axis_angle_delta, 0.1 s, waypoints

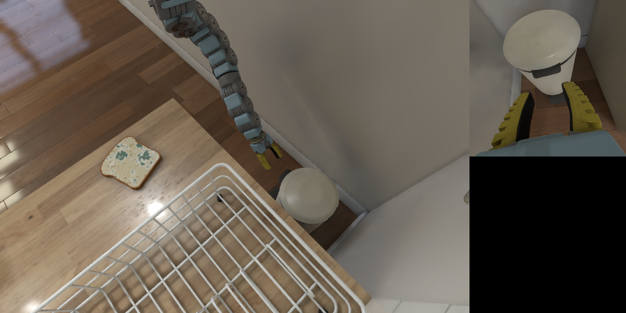R 480 42 386, 70 -5 -72, -8 -100 0, 54. Base. Camera 677 -436 1467, -29 33 -90, 78 62 -3

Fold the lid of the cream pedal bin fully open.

position: 2.0 -0.4 -5.2; rotation: -0.25 -0.96 -0.12 0.5; gripper: 1.2
base: 0.1 0.0 0.0
